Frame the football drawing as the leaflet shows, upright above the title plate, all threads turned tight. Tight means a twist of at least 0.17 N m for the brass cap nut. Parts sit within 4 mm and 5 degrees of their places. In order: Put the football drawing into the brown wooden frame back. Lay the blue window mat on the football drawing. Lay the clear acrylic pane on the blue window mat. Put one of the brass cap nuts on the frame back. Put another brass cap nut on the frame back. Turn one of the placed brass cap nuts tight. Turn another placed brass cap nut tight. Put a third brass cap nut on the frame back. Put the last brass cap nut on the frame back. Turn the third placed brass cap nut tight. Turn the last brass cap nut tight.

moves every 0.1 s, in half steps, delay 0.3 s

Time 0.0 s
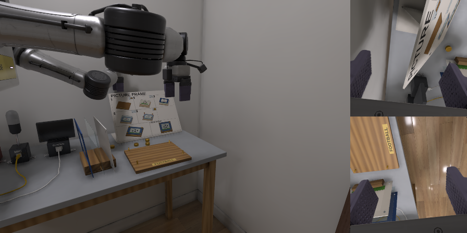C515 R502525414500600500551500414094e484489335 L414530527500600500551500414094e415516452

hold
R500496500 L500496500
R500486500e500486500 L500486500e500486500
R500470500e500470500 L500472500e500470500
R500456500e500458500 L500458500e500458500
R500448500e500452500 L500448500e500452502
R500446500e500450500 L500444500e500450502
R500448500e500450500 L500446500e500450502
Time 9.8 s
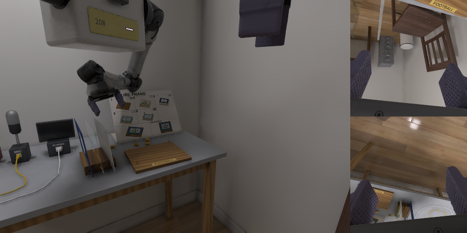C515 R529492312500600500447500415094e451455291 L435537427550579464573485567094e435515520

L472486511501508506500
L487492506501504504500
hold
L498500500
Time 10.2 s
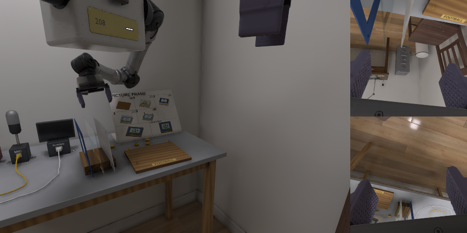C515 R529492312500600500447500415094e451455291 L421532432537584461582490556094e432510525

hold
hold
L502516500500500500460
L504532499500500500460
L504548501500500500460
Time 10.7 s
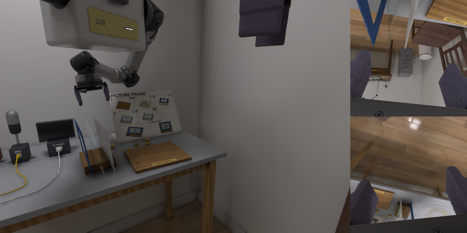C515 R529492312500600500447500415094e451455291 L420531433535585461583491555094e431509526

L504556501
L505554503
L505546503500500500460
L502530502500500500460
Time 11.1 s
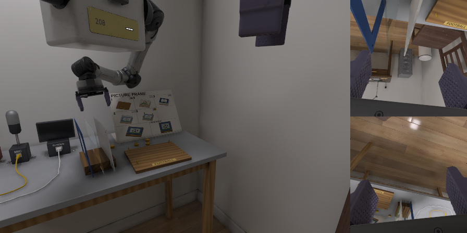C515 R529492312500600500447500415094e451455291 L420538433535585461583491555089e434510526

L500516500500500500460
L500506500500500500467
L500502500
hold
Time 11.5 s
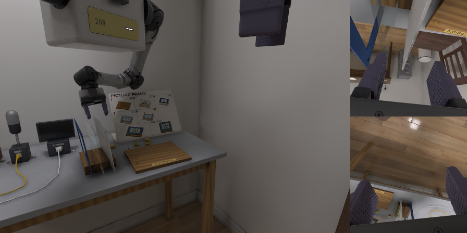C515 R530492312500600500447500415094e451455291 L421546433535585461583491555053e438512526

hold
hold
L502518502
L503536504
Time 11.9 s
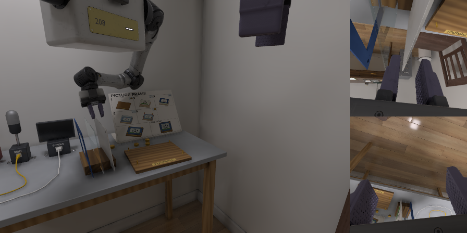C515 R529492312500600500447500415094e451455291 L421547433536585461583491555024e438513526

L505550503
L505550503
L502538502
L502522502
L500510500
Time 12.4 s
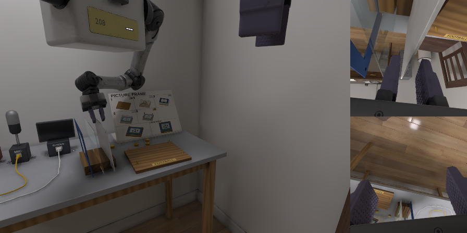C515 R530492312500600500447500415094e451455291 L421553434536585461583491555024e440514526

hold
hold
L500498500500500502476
L500500500e506504497
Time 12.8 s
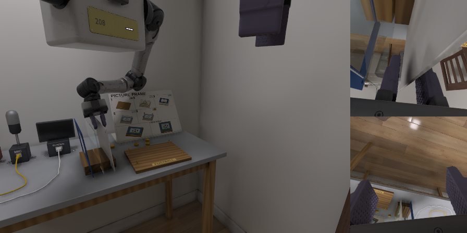C515 R529492312500600500447500415094e451455291 L422559434536585461583491555024e442515525

L500500500500500500500
hold
hold
hold
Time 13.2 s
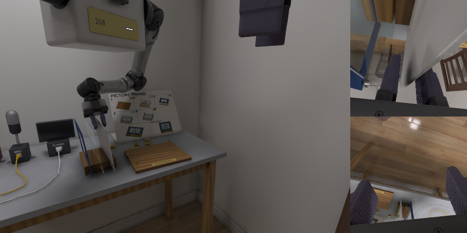C515 R529492312500600500447500415094e451455291 L422559434535585461583492555024e442515525

hold
hold
L498480498
L496458499
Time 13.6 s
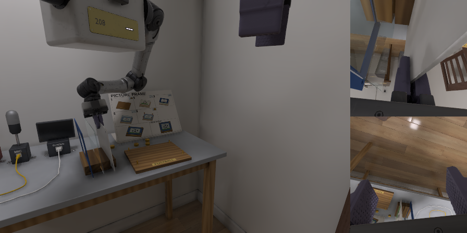C515 R529492312500600500447500415094e451455291 L422559434535585461583491555003e442515525

L493432497
L495420495
L497414496500502500500
L502422502499506494500
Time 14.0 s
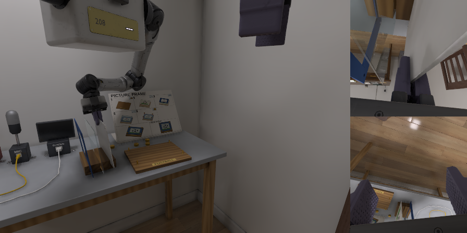C515 R529492312500600500447500415094e451455291 L421553434535585461583491555002e441514526

L514442510495518483500
L527466515493530471500
L539486521491540463500
L543496525491542463500
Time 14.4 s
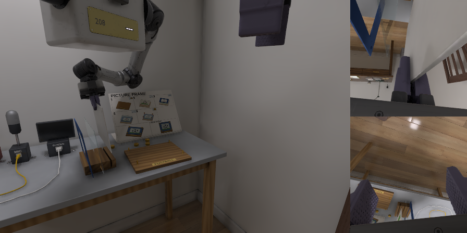C515 R529492312500600500447500415094e451455291 L421537434536584459584490553002e436511527

L548512530489542463500
L553528533489542463500e618496535
L555542535491542461500e624490532
L558548536491540463500e619482527
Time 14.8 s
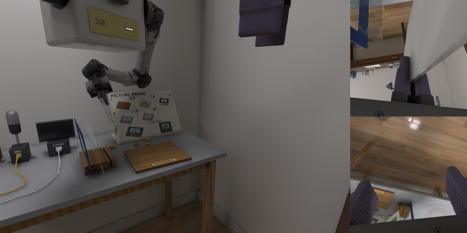C515 R529492312500600500447500415094e451455291 L429534438542571443591470530002e448511533

L556550538491540463500
L556550538491542463500
L556548538491542463500
L554548537491540463500
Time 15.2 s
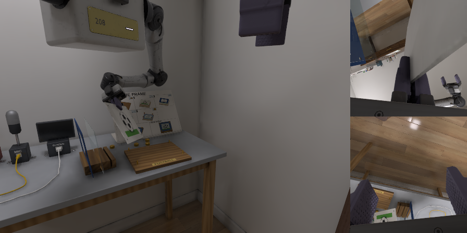C515 R529492312500600500447500415094e451455291 L440542445539555427585448506002e472509540

L551548535491540463500
L547548534491542463500
L545546532491542463500
L540546531491540463500
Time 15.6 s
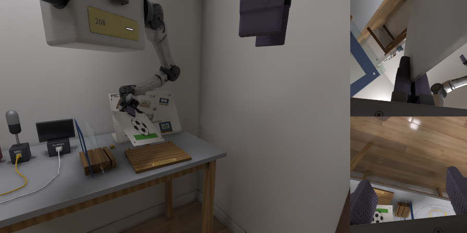C515 R530492312500600500447500415094e451455291 L451552453528541413567427488002e492502544

L538544530491540463500
L536544528491540465500
L533548524492536469500
L524554520493530475500e527514473
